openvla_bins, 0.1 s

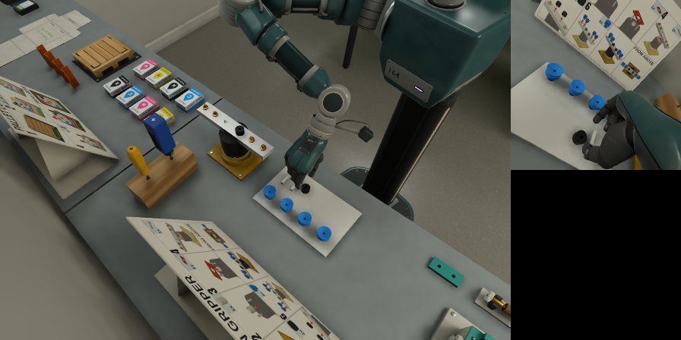R 134 25 826, 7 56 82, -68 63 -37, 21, tips 15 22 124, 15 72 125, 7 44 74, -10 40 66, -21 39 60. Base. Camera 765, -6 -57 -82

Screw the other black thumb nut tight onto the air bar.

128 130 132 128 128 128 56 128 128 128 128 128 128 128 128 128 128 128 128 128 128 128 128 128 128
